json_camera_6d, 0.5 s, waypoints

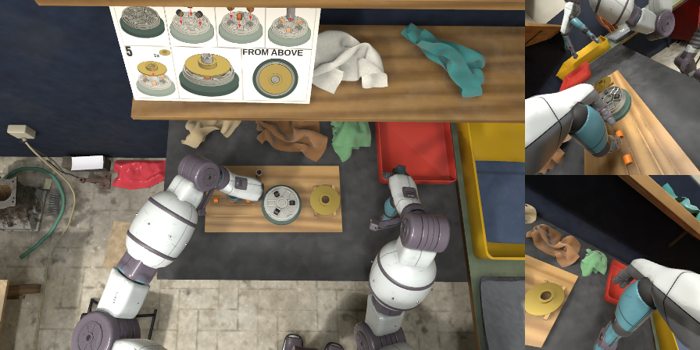R 352 67 1060, 0 26 97, 19 -95 25, 119, tips 21 -14 152, 30 130 154, 6 130 155. L -47 72 1164, 0 26 97, -100 0 0, 13, tips 21 -35 153, 23 -81 155, 9 -55 93. Base. Camera 1209, 0 -26 -97
{"right": {"position": [0.352, 0.067, 1.060], "rotation": [-0.982, -0.184, 0.045, 0.190, -0.949, 0.253], "gripper": 0.119, "thumb": [0.021, -0.014, 0.152], "index": [0.030, 0.130, 0.154], "middle": [0.006, 0.130, 0.155]}, "left": {"position": [-0.047, 0.072, 1.164], "rotation": [-0.004, 0.965, -0.262, -1.000, -0.004, -0.002], "gripper": 0.013, "thumb": [0.021, -0.035, 0.153], "index": [0.023, -0.081, 0.155], "middle": [0.009, -0.055, 0.093]}, "base": [0.000, 0.000, 0.000]}

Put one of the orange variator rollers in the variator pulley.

{"right": {"position": [0.352, 0.067, 1.060], "rotation": [-0.982, -0.184, 0.046, 0.190, -0.949, 0.253], "gripper": 0.119, "thumb": [0.021, -0.014, 0.152], "index": [0.030, 0.130, 0.154], "middle": [0.006, 0.130, 0.155]}, "left": {"position": [-0.046, 0.080, 1.191], "rotation": [0.008, 0.967, -0.256, -1.000, 0.007, -0.004], "gripper": 0.013, "thumb": [0.021, -0.035, 0.154], "index": [0.022, -0.081, 0.155], "middle": [0.009, -0.055, 0.093]}, "base": [0.000, 0.000, 0.000]}
